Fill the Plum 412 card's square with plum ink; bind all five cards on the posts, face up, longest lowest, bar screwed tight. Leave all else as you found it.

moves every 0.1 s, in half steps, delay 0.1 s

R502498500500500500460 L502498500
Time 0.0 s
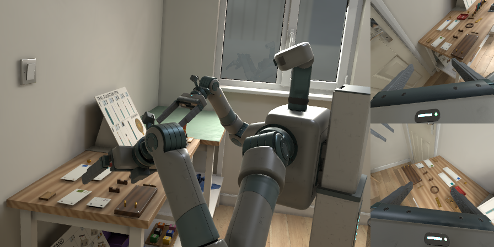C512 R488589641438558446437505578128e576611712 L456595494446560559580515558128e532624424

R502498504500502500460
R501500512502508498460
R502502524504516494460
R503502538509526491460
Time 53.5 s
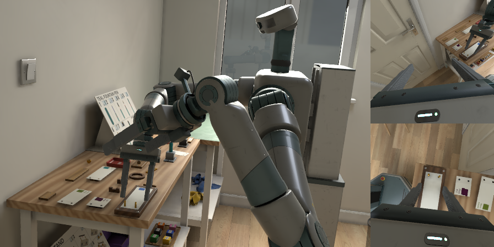C512 R466635556494593464401500517070e484562664 L470567471431560540559515579128e563596427

R483460529e502468522
R465460553500502500500
R452464572
R438474591502504500500
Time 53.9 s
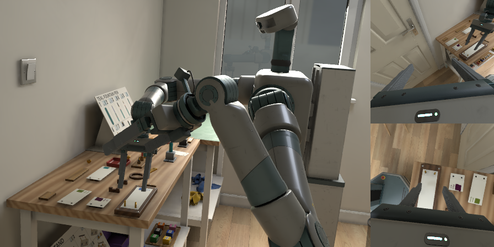C512 R462628562494593464402500518070e485557668 L470567471431560540559515579128e563595427

R431482600
R429488604
R429492606500504500500
R430498608
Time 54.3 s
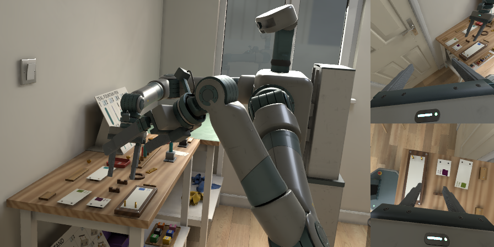C512 R450625579493593465402500519070e488554679 L470567471431560540559515579128e563596427

R430502610
R430504608502504500500
R432506609
R433510607
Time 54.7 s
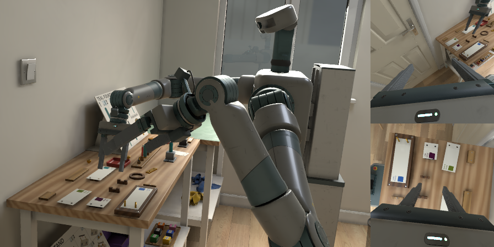C512 R437626598493593465402501521070e492555689 L470567471431560540559515579128e563596427

R437514605500502502500
R446520592500502502500
R460524573
R474524546
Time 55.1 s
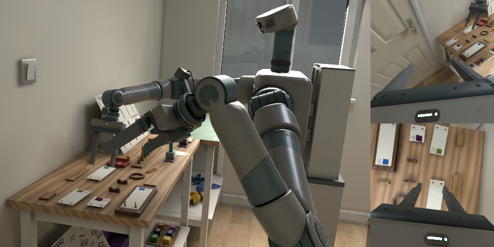C512 R426629615492593465403500522070e495558694 L470567471431560540559515579128e563596427

R488518523
hold
hold
hold
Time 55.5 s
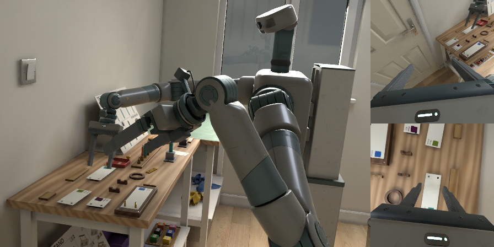C512 R424632619492593465403500522070e496560695 L470567471431560540559515579128e563596427

hold
hold
R502508502
R502518502
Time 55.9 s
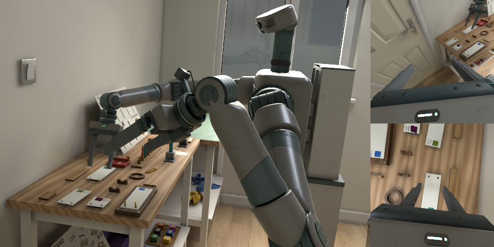C512 R424632619492593465403500523070e496560695 L470567471431560540559515579128e563596427

R502532502500502500500
R502536502
R502528502
R502516502
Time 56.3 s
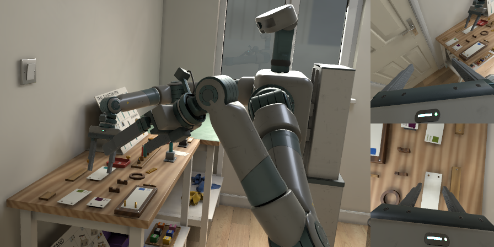C512 R424638620492593465403500523070e496563695 L470567471431560540559515579128e563596427

R502506500
hold
hold
hold
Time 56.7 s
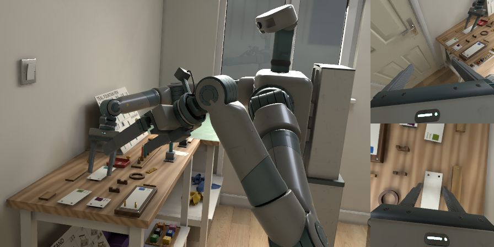C512 R424639620492593465403500523070e496564694 L470567471431560540559515579128e563596427

R502498502500500500486
hold
hold
hold
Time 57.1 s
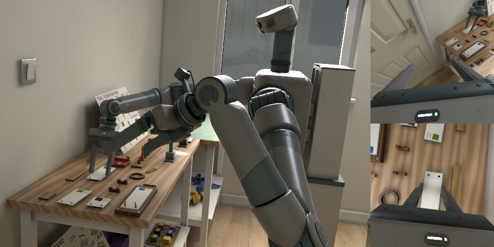C512 R423639620492593465403500523059e496564694 L470567471431560540559515579128e563596427

R502496500
R502492500500500500497
R502486500
R504476500
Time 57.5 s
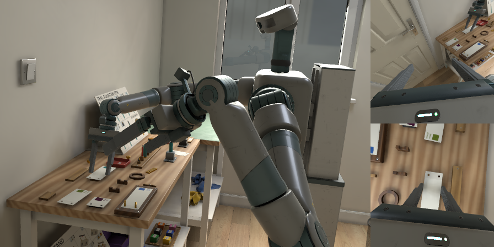C512 R423639620492593465403500523059e496564694 L470567471431560540559515579128e563596427

R508466495e496476500
R513454485
R525448464
R539448441500498500500
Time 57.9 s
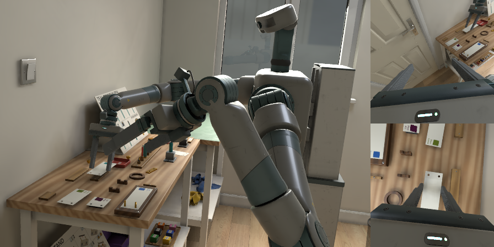C512 R425633618492593465403500523059e496560695 L470567471431560540559515579128e563596427

R551454420
R560464407500496500500
R569474400
R573482398
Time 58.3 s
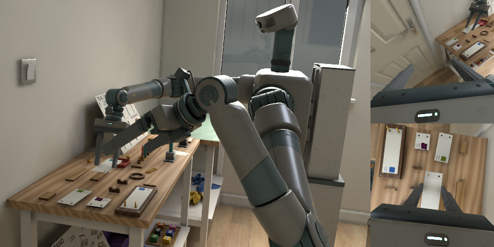C512 R432626606492594466403500522059e494555692 L470567471431560540559515579128e563596427

R575488396
R575494396498498500500
R575498394498496500500
R575500396e473492437
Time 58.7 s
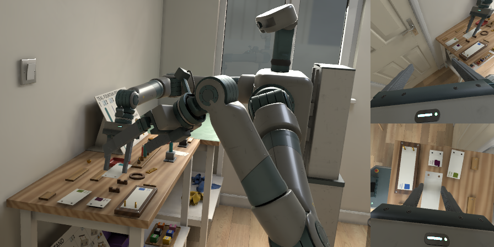C512 R446624585492594466402500521059e491554685 L470567471431560540559515579128e563595427

R575504396e472496427
R575508398500498500500
R568512405
R561518419
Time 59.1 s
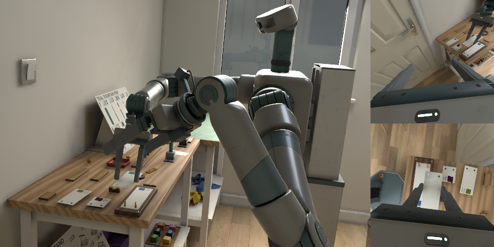C512 R459625567493594466402500520059e486553674 L470567471431560540559515579128e563595427

R545520440498498500500
R529520462
R515516483
R506510495
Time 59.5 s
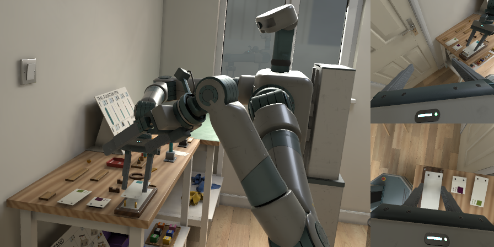C512 R466629557493593465402500519059e484555664 L470567471431560540559515579128e563595427

R504506500500500500500
hold
hold
hold
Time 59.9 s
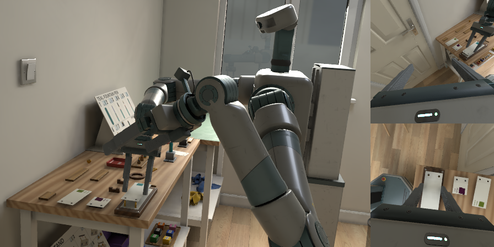C512 R466630556493593465402500519059e484557664 L470567471431560540559515579128e563595427

hold
hold
hold
hold
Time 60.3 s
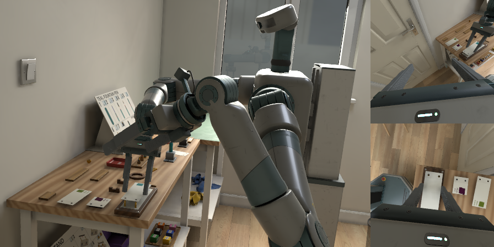C512 R466630556493593465402500519059e484557664 L470567471431560540559515579128e563595427

R502500502
R500504502
R500510502
R502514502
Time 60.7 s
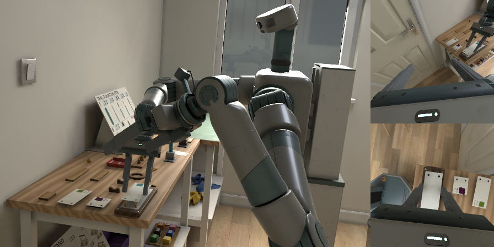C512 R466631557493593465402500519059e484557664 L470567471431560540559515579128e563595427

R504514500
R504512500
R502508502500500500506
hold
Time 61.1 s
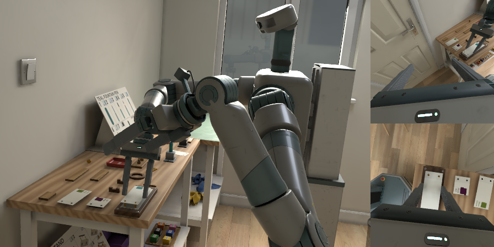C512 R466633556493593465402500519059e484559664 L470567471431560540559515579128e563595427

hold
R502500500
hold
R502500498
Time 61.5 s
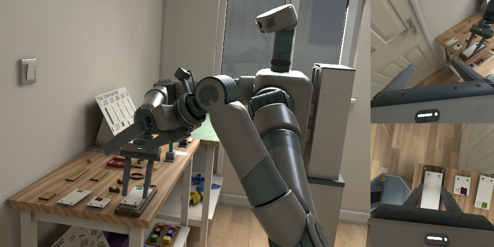C512 R466634557493593465402500519059e484559664 L470567471431560540559515579128e563595427

R504500500
hold
R504500504
R502500504
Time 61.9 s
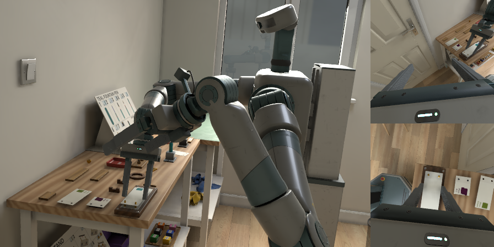C512 R466634556493593465402500519059e484559663 L470567471431560540559515579128e563595427

R502502502
R502506500
R502508500
R502506500
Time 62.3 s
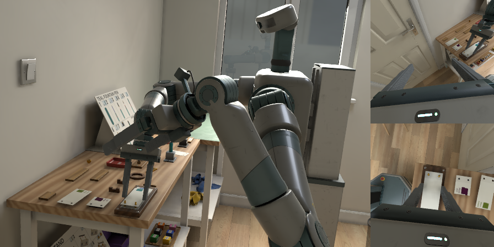C512 R466635557494593465402500519059e484560664 L470567471431560540559515579128e563595427

hold
R502500502
hold
hold
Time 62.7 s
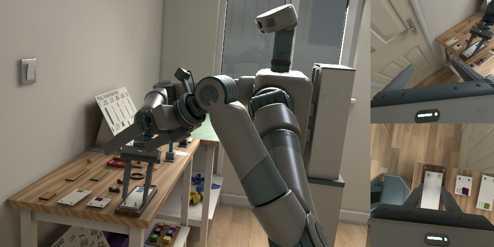C512 R466636557493593465402500519059e484561663 L470567471431560540559515579128e563595427

hold
R502498500500500502511
hold
hold
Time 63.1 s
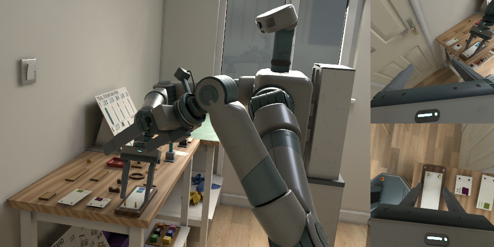C512 R466636557493593465402500519071e484561663 L470567471431560540559515579128e563595427

R502498500500500500500
hold
R502494502
R502490502
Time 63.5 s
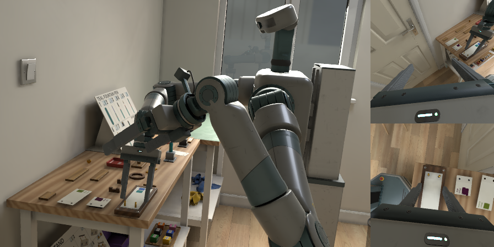C512 R466636556493593465402500519070e484561663 L470567471431560540559515579128e563595427

R500482502
R496476502
R480468504
R461462509500502500500
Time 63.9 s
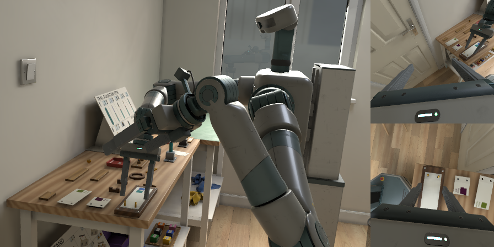C512 R466633556493593465402500519070e484559663 L470567471431560540559515579128e563595427

R433458514500504500500
R410456518500506500500
R394460521
R388468522500506500500
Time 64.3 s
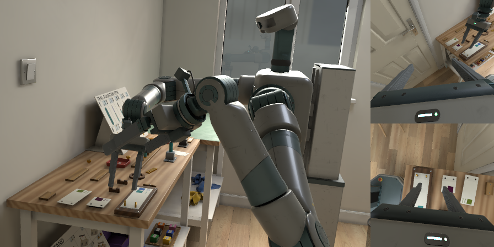C512 R453626559492594465402500521070e483556663 L470567471431560540559515579128e563595427

R384482522
R382494518500506502500
R383510512500506502500
R389524507500506502500
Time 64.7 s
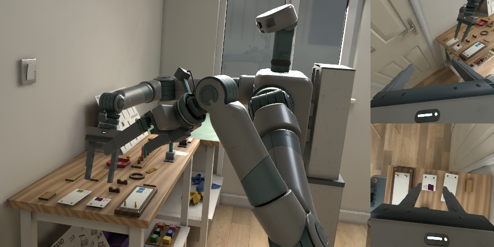C512 R432624562492594466403501524070e482555659 L470567471431560540559515579128e563595427

R405534502
R426538500500504504500
R454532500
R476522500
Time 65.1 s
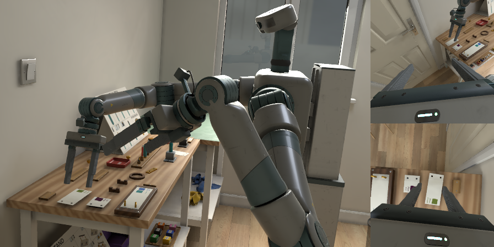C512 R416630562491593466403501526070e481559648 L470567471431560540559515579128e563595427

R492510499500502502500
hold
hold
hold
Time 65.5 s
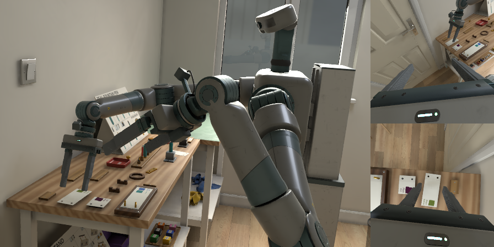C512 R414632562490593466404500527070e482561645 L470567471431560540559515579128e563595427

hold
R504508502
R504520502
R504532502
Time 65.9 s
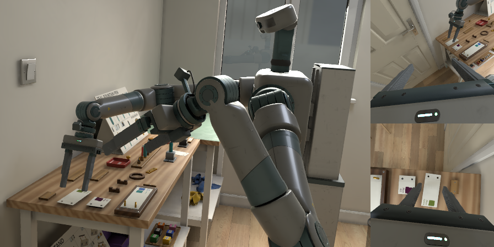C512 R414633562490593466404500527070e482561645 L470567471431560540559515579128e563595427

R502536500
R502528500
R502518500
R502506502
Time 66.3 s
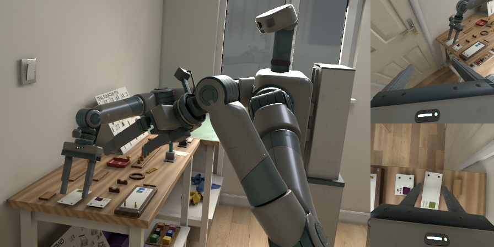C512 R414639562490593466404500527070e482565644 L470567471431560540559515579128e563595427

hold
hold
R502498502498502500486
hold
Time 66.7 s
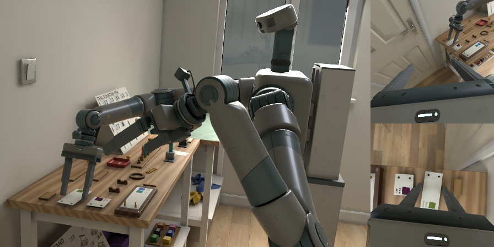C512 R414639562490593466404500527070e482565644 L470567471431560540559515579128e563595427

hold
hold
hold
R504494500500500500497
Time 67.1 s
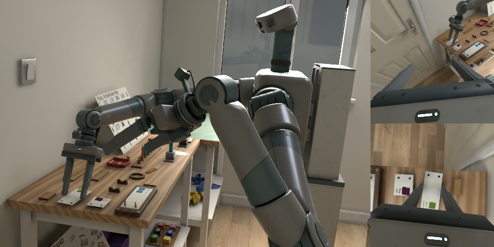C512 R414639562490593465404500528059e482565644 L470567471431560540559515579128e563595427

R504490500
R504480500
R506472501
R518462498500498500500
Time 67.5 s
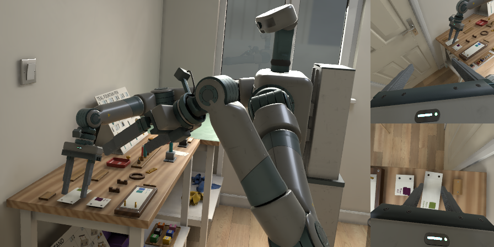C512 R414638562490593465404500528059e482565644 L470567471431560540559515579128e563595427

R535456493500496500500
R559452485500496500500
R582452481500494500500
R604464481500494500500e502470546
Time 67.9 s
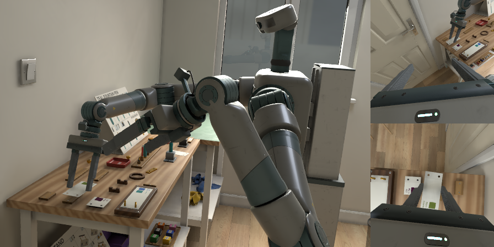C512 R421630560490593465403500526059e482561648 L470567471431560540559515579128e563595427

R616478484500494500500e502472544
R623492488500494498500e504482543
R625500493500494498500e507492541
R625504497500494498500
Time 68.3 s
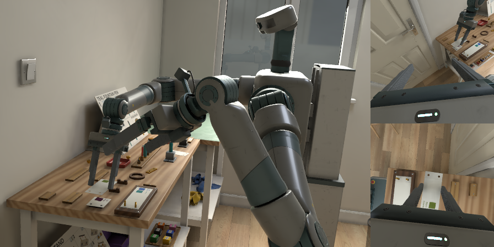C512 R440627557491593465403499523059e482555657 L470567471431560540559515579128e563596427

R622504500500494498500
R610506501500494498500
R592506500500494498500
R562508499
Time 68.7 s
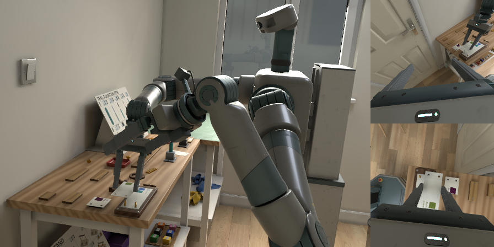C512 R458628557492593465402499520059e483555663 L470567471431560540559515579128e563595427

R536510499
R516510501
hold
R502504502
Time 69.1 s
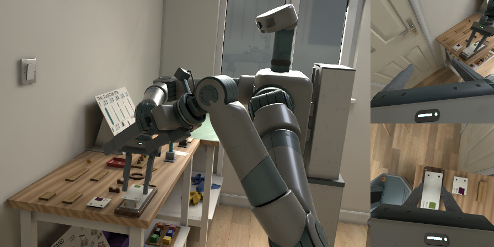C512 R466630557493593465402500519059e483556664 L470567471431560540559515579128e563595427

R502500502
hold
hold
hold
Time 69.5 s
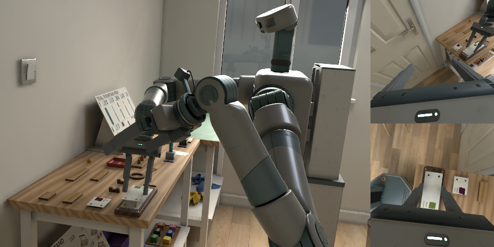C512 R466630557493593465402500519059e484556664 L470567471431560540559515579128e563595427

hold
hold
R502502500
R500506498
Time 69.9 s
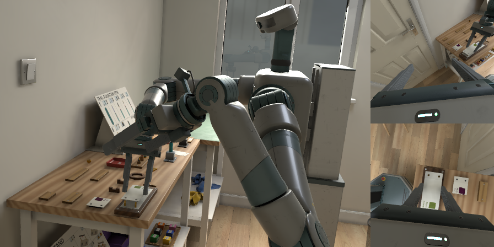C512 R466630557493593465402500518059e484556664 L470567471431560540559515579128e563595427

R500512498
R502514500
R502514502
R504512502
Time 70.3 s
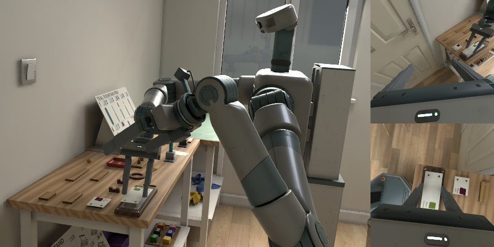C512 R466633556493593465402500518059e484558663 L470567471431560540559515579128e563595427

hold
R504504502
R502500502
R500500500
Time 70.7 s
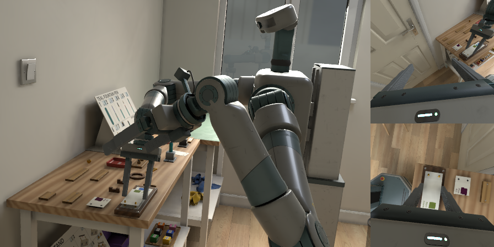C512 R466634557493593465402500519059e484559664 L470567471431560540559515579128e563595427

hold
R502500498
R504500498
R506500501
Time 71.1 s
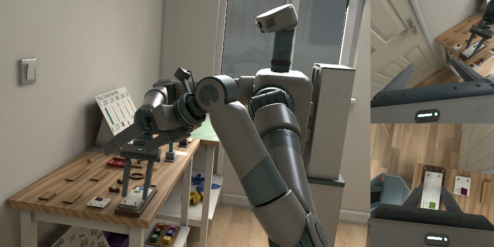C512 R466635556493593465402500519059e484559663 L470567471431560540559515579128e563595427

R504500502
R502500504
R502504502
R502506502
